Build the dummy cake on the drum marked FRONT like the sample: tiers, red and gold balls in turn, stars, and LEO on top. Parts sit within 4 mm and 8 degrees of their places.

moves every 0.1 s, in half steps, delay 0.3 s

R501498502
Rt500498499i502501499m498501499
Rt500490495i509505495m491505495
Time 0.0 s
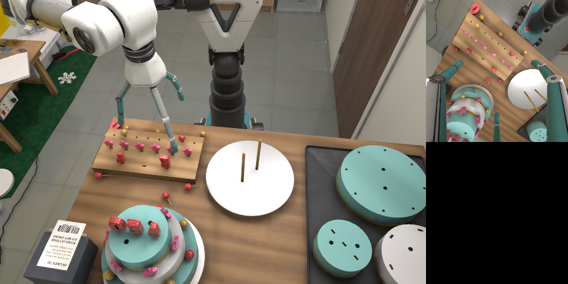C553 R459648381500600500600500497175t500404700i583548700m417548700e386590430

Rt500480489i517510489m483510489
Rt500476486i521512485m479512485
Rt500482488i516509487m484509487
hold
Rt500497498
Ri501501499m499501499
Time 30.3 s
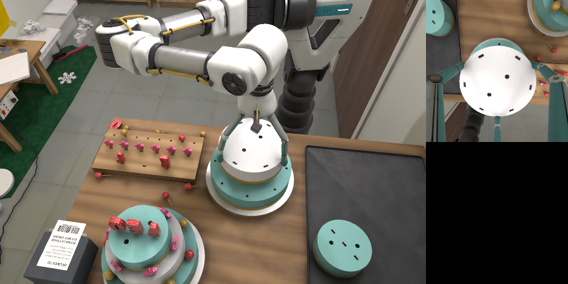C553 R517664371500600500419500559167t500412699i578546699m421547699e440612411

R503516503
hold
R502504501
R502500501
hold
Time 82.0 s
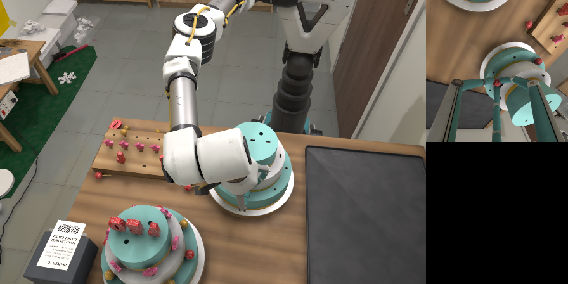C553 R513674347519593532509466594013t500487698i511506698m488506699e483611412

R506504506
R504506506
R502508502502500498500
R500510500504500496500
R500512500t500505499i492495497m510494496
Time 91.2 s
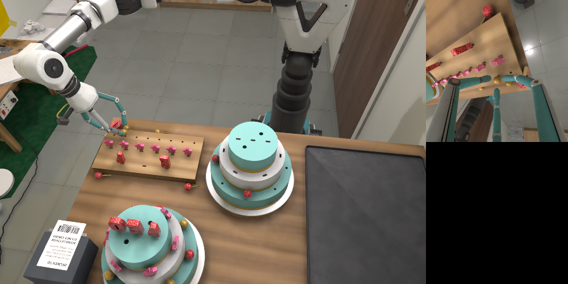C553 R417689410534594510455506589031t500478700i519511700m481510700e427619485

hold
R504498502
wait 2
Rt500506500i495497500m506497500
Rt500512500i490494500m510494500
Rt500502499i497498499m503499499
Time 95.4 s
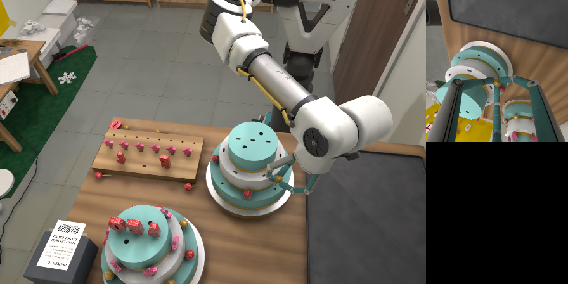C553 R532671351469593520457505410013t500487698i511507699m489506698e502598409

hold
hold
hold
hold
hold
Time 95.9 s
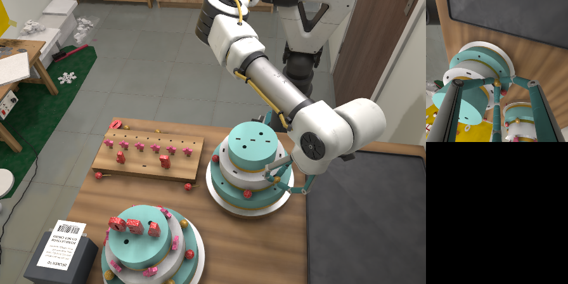C553 R531673352469593520457505410013t500487698i511507699m489506698e500598409

hold
R504498502
R506500500500500498500
R510502498498500498500
R512504498498500496500
R510504500
R508504502498500498500
R502504502498500498500
R500504502t500505499m510497497
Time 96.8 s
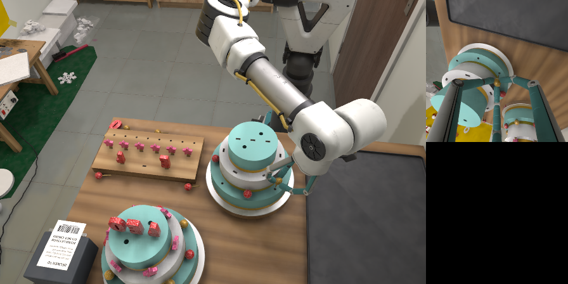C553 R533674351470594519457505410013t500487698i511507699m489506698e500599409

R498504502
R498504502
R498506504498500500500
R498508504496500498500
R500510504496500496500
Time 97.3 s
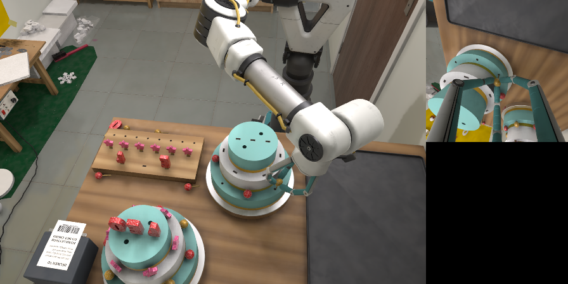C553 R533675351472594518457505410013t500487698i512507699m490506698e499599409

R500510504496500496500
R500510504496500496500
R500510504496500496500
R500510504496500496500
R500510504
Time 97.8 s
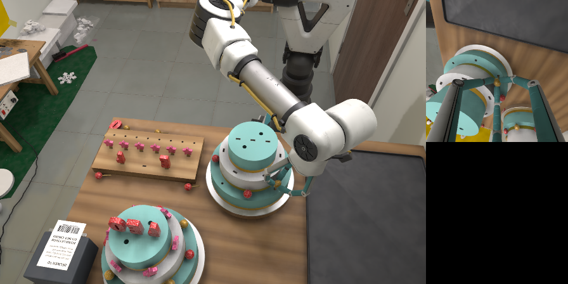C553 R532677352473595516457503410013t500487698i512507699m490506698e496600410

R502510504498500498500
R502510502
R502508502
hold
R502502502
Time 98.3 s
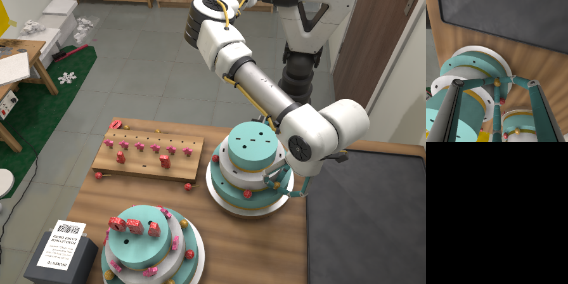C553 R532680352476596514457502410013t500487699i512507699m490506698e493601410

hold
Rt500506498m509496497
hold
Rt500504499i491496497m506497498
Rt500501500i497499499m502499499
R504498500t500499500i501500500m499500500
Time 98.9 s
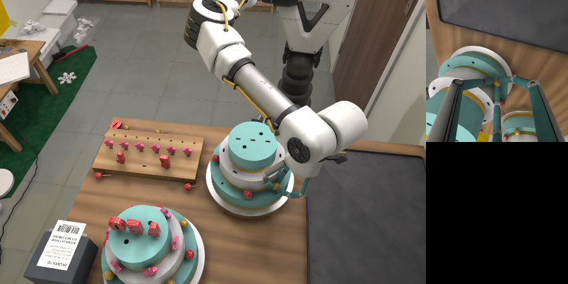C553 R532681352476596514457502410013t500487698i512507699m490506698e493602410

Rt500499500i501500500m499501500
Rt500498500i502501500m499501500
Rt500498500i502501500m498501500
Rt500495500i504503500m495503500
Rt500495500i504503500m495503500
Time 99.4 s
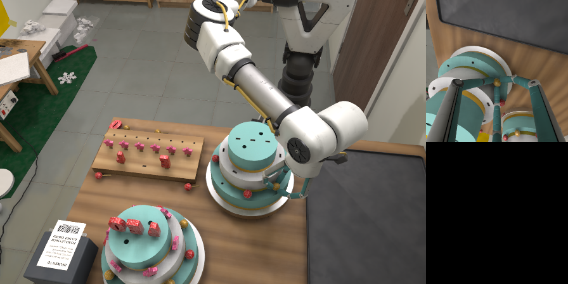C553 R532681352476596514457502410016t500486699i513507699m488507699e493602410

Rm496502500
Rt500498501m498501501
Ri501500501
hold
R504496500m499500500
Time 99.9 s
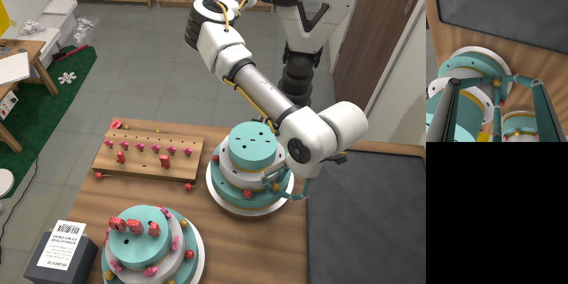C553 R532681352476596514457502410029t500479699i518511699m482511699e493602410

R504492500
R506486498
R510466496
R510450490
R496444480498504498500
R472452468494510498500
R430474453492520494500
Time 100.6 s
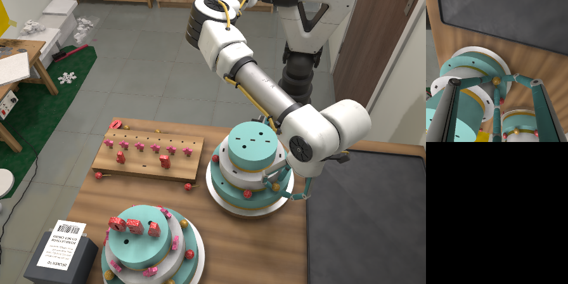C553 R533678351476596514457503410030t500479700i519511700m481511700e494601410

R394494443488528492500
R366512443486534490500
R352522453484536490500
R348522477484536490500
R348518505486536490500
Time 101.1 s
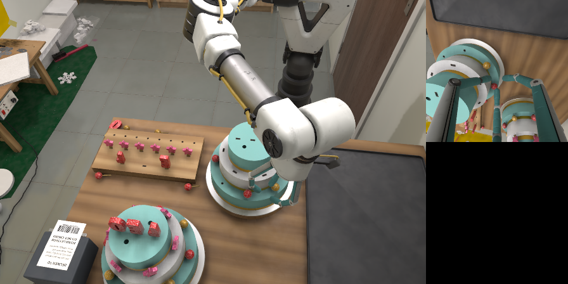C553 R522672342481597512447500415030t500479700i519511700m481511699e492599411

R358516545486536490500t500499500e369506577
R369516579488536490500
R383522607488536488500
R399528619490536488500
R419542611492532488500
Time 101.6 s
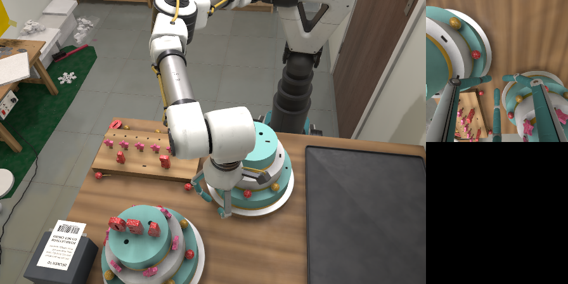C553 R494676339490599507429497430030t500479700i519511700m481511699e472603420

R441554592494526490500
R466558562498516494500
R484554534
R496536514
R502518506500502500500
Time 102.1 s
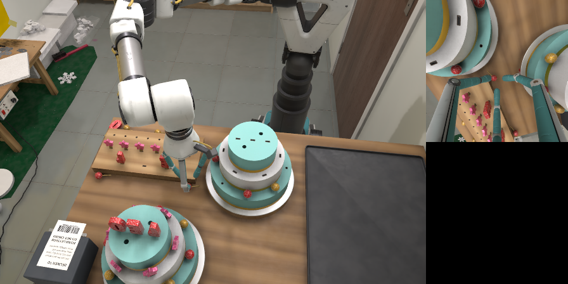C553 R473685362499600500413499450031t500478700i519511700m481511699e445606444

hold
R502498502
hold
hold
hold
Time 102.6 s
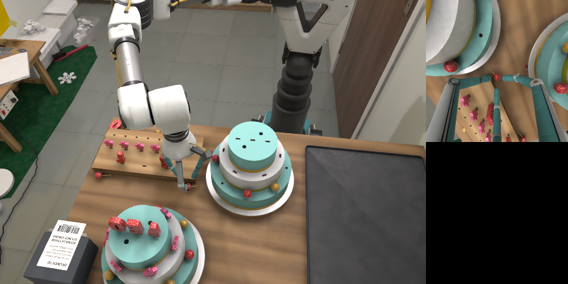C553 R472691364500600500412500452031t500478700i519511700m481511699e442609448

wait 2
R502502502t500506500i494497500m505497500
R504506502t500512500i489494500m510494500
R504510502t500512500m510494500
R502512502t500505499i494497498m505497499
R502512500t500502500i498499500m501499500
R502514502t500501500m501499500
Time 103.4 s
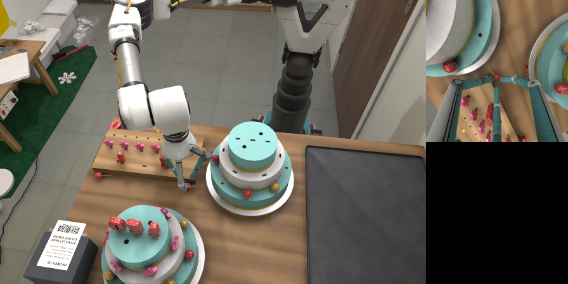C553 R472692364500600500412500452020t500484700i514508700m486508700e442610448

R502512502
R502512502
R502508502m501500500
R502508502
R502506500
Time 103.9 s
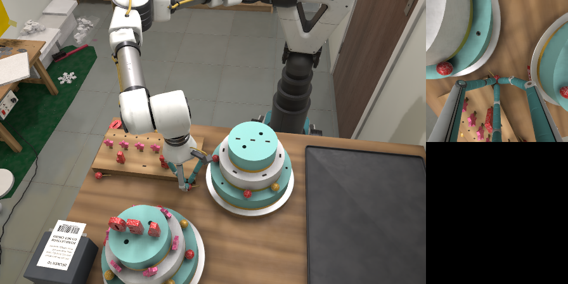C553 R472695364500600500412500452006t500491700i508505700m492504699e442611448

R502506502
hold
hold
hold
hold
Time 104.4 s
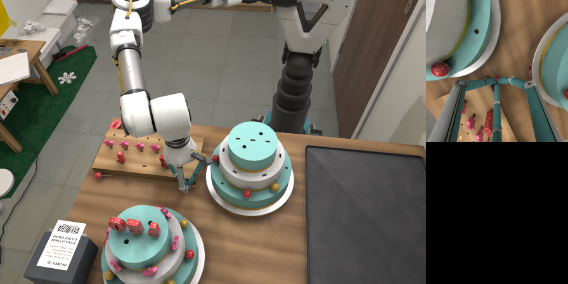C553 R472697364500600500412500452005t500491700i508505700m492504699e442612448

R504498500
R504500500
hold
R502502502
R502502498
R502502494
R502502488
R502502484
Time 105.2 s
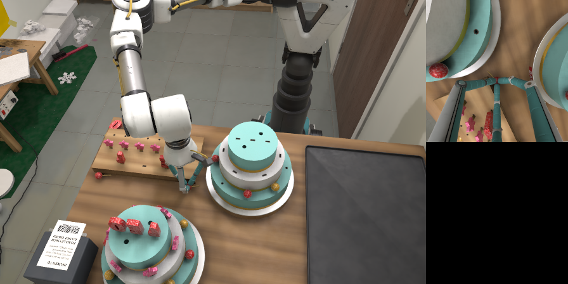C553 R472698364500600500412500452005t500491700i508505700m492504699e442612448

R502502484
R502500482
R502500482t500501500
R500500482
R500500486m503498500
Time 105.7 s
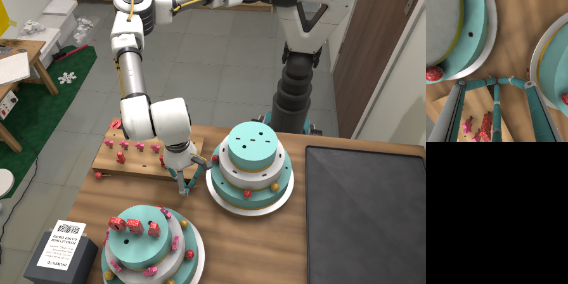C553 R472698362500600500412500452006t500491700i508505700m491505700e443613446

hold
Rt500502499m503497499
Rm504496498
Rt500503499
Rm504495498
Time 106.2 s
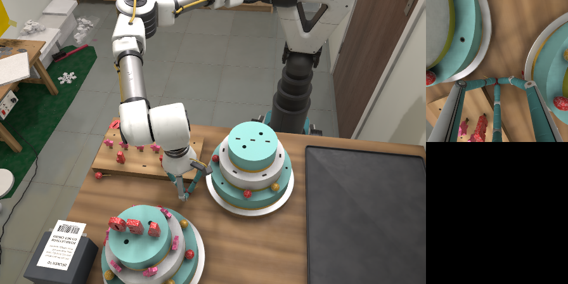C553 R472698359500600500412500452008t500490700i508505700m491506700e445613443

Rm505495498
R502496502t500500499i503501499m502496498
R502492502t500496499i505503499m498499498
R504486500t500495500i505503500
R504474500t500495500m496502499
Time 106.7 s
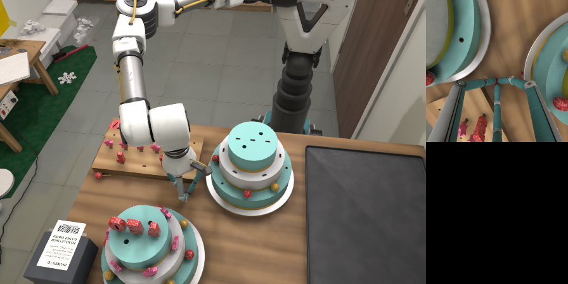C553 R472698358500600500412500452007t500490700i508505700m491506700e445613443

R502462502m497503501
R490450510t500499500
R478444518
R470440522
R468442522
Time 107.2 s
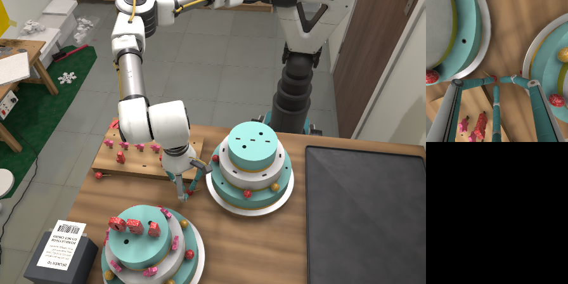C553 R472696358500600500412500452015t500485699i513507700m489505698e445612443

R476456518
R486470512
R494484508
hold
R502494502
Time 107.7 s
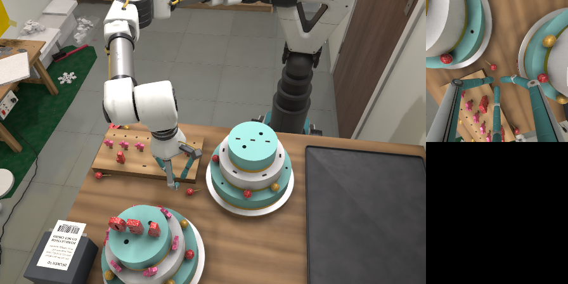C553 R466685362500600500412500452017t500484699i513507700m487507699e442608448

hold
hold
hold
hold
hold
hold
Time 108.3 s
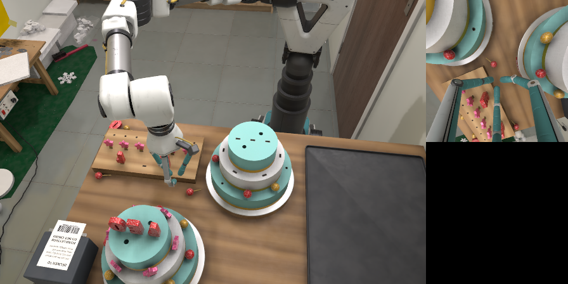C553 R465683362500600500412500452017t500484699i513507700m487507699e442607449

R510514490510478490500t500494501i506503500m494503501
R516528480520456478500
R522544470528436466500t500495500m495503500
R522550466530430458500
R524552476524438460500
R522548486516452466500
R516532496508470478500
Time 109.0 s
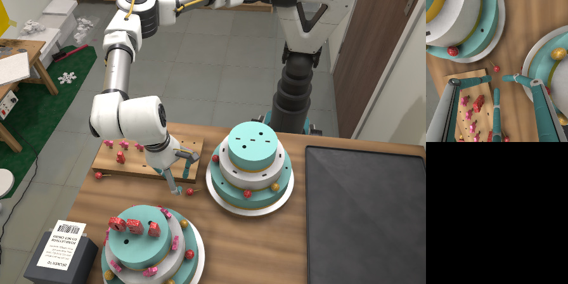C553 R468688360511599513427517434030t500479700i519510700m482510700e446611442

R510516502
hold
hold
hold
hold
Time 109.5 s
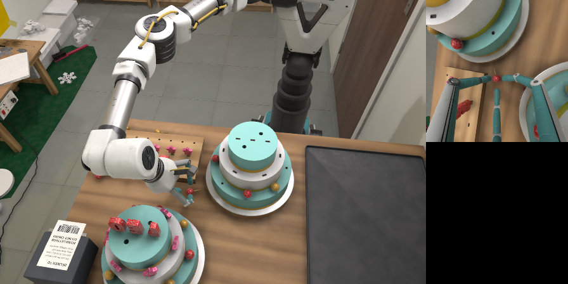C553 R472695358524593527452536420030t500478699i519511700m481511699e458621428

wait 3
R504506504
R506514506
R508524510
R510526510
R510522510
R508516508
hold
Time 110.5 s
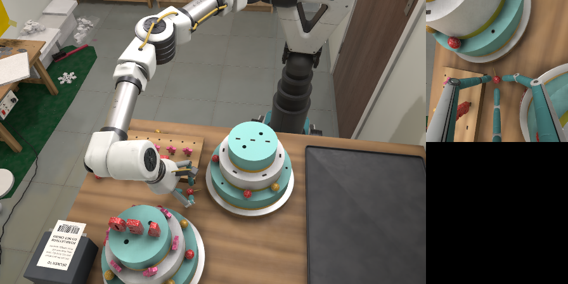C553 R472698359524593527452536420030t500478699i519511700m481511699e457622429

R504502504
hold
hold
Rt500505500i495497500m505498500
Rt500511500i490494500m509495500
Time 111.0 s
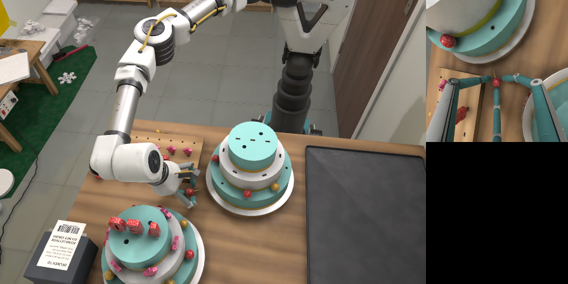C553 R473701360524593527452536420030t500478699i519511700m481511699e456624430

Rt500511500i490495500m510494500
Rt500503499i495497498m504497498
Rt500506497i490494495m509494496
Rt500507496i488493494m512493494
R502494502i489494496m511494496
R504488502m511495496
